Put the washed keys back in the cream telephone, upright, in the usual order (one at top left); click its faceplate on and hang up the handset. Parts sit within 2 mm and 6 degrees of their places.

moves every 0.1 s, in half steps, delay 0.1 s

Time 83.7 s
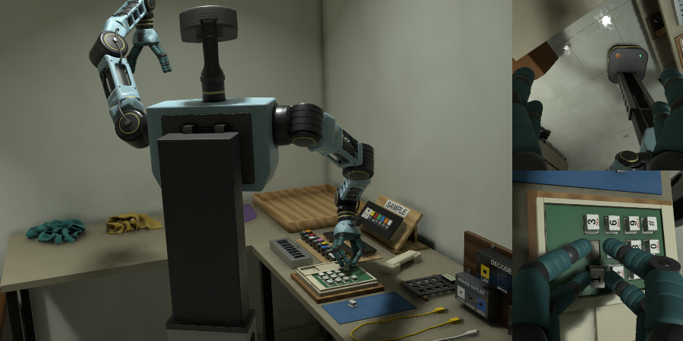C514 R564697728493581441407474475009t519487631i519512631m481513631r481486632e569607698 L407538784500600500598500479112t519566631i519434631m481434631r481566631e390519719

Rm500493497
Rr500508497
Rm500492497
R498504496502498499500
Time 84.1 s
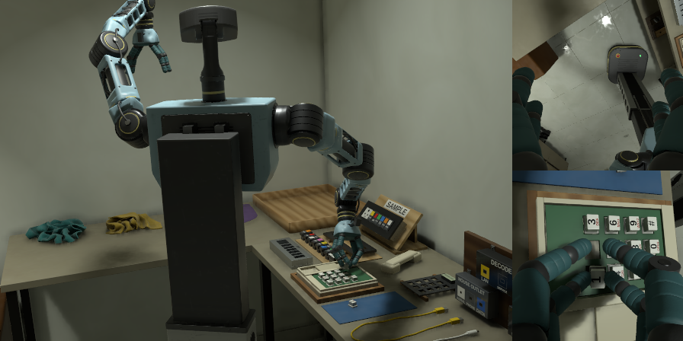C514 R564697728493581441407474475009t519487631i519512631m481513631r481486631e569607698 L407538784500600500598500479112t519566631i519434631m481434631r481566631e390519719

R498512494502496499500
R498516496502494499500
R498516496
R499510498r500509497
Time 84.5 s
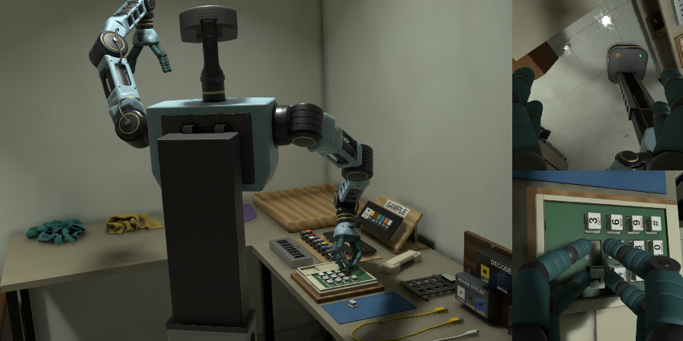C514 R563698728495581442407475473009t519487631i519512631m481513631r481486631e568608698 L407537784500600500598500479112t519566631i519434631m481434631r481566631e390519719

R502506499m500491497
hold
R501500502t500497500i500504500m500495498r500505498
R501498502t500494500i500506500m500498498r500501498
